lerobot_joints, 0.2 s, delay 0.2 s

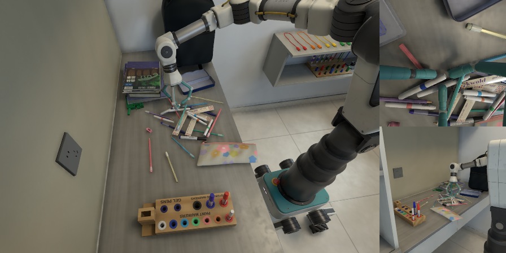R joints 70 64 -83 70 -80 77 49, 539 -406 -3, -9 24 -97, -67 70 24, 24, tips 0 -18 167, 16 9 167, -16 9 167. Torso joints 308. Base. Camera 622 250 697, -12 -60 -79, -97 23 -3
{"j1.pos": 70.5, "j2.pos": 64.2, "j3.pos": -82.9, "j4.pos": 69.6, "j5.pos": -80.4, "j6.pos": 77.4, "j7.pos": 48.8, "grip.pos": 14, "thumb_x.pos": 0.0, "thumb_y.pos": -18.4, "thumb_z.pos": 166.9, "index_x.pos": 15.8, "index_y.pos": 8.8, "index_z.pos": 167.0, "middle_x.pos": -16.2, "middle_y.pos": 9.2, "middle_z.pos": 167.3, "t1.pos": 308.1, "forward.pos": 0.0, "left.pos": 0.0, "turn_left.pos": 0.0}

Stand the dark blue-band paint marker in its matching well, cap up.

{"j1.pos": 70.0, "j2.pos": 64.0, "j3.pos": -82.9, "j4.pos": 69.2, "j5.pos": -80.3, "j6.pos": 76.9, "j7.pos": 48.7, "grip.pos": 13, "thumb_x.pos": 0.0, "thumb_y.pos": -18.1, "thumb_z.pos": 166.9, "index_x.pos": 14.8, "index_y.pos": 8.3, "index_z.pos": 166.9, "middle_x.pos": -15.9, "middle_y.pos": 9.0, "middle_z.pos": 167.2, "t1.pos": 308.2, "forward.pos": -0.1, "left.pos": -0.1, "turn_left.pos": 0.0}
